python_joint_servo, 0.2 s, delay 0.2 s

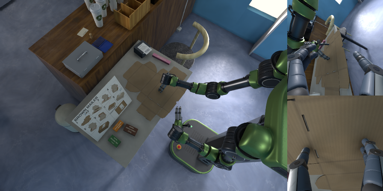R joints -18 22 71 -39 -103 -72, 582 -126 796, 7 0 -100, 6 100 1, 126, tips 0 -76 145, 12 75 146, -12 74 146. L joints 7 -23 122 36 -106 -54, 350 64 900, 32 -89 -33, -49 15 -86, 95, tips 0 57 146, 12 -55 147, -12 -55 147. Torso joints 634. Base. Camera 389 567 2170, 19 -34 -92, -82 -57 4
right.servo_j([-0.323, 0.378, 1.239, -0.676, -1.798, -1.255])
right.gripper.move(0.126)
right.move_thumb(0.000, -0.076, 0.145)
right.move_index(0.012, 0.075, 0.146)
right.move_middle(-0.012, 0.074, 0.146)
left.servo_j([0.129, -0.393, 2.135, 0.637, -1.856, -0.948])
left.gripper.move(0.095)
left.move_thumb(0.000, 0.057, 0.146)
left.move_index(0.012, -0.055, 0.147)
left.move_middle(-0.012, -0.055, 0.147)
torso.move(0.634)
base.move(0.000, 0.000, 0.000)

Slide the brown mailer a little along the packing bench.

right.servo_j([-0.366, 0.220, 1.440, -0.692, -1.839, -1.276])
right.gripper.move(0.121)
right.move_thumb(0.000, -0.074, 0.146)
right.move_index(0.012, 0.072, 0.148)
right.move_middle(-0.012, 0.074, 0.147)
left.servo_j([0.131, -0.412, 2.005, 0.622, -1.720, -1.014])
left.gripper.move(0.096)
